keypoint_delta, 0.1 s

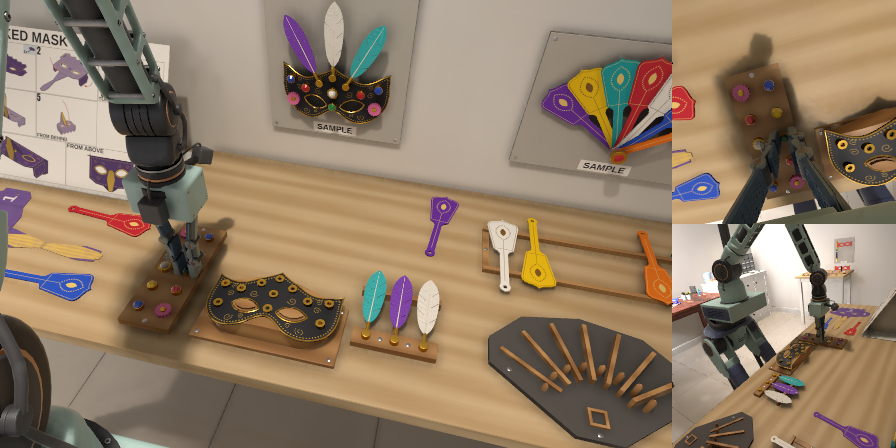R -230 581 536, 0 100 -1, 97 0 -23, 14. Camera 615, 2 67 74, 100 -3 0

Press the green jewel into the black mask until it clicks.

R500500500514500497486500503
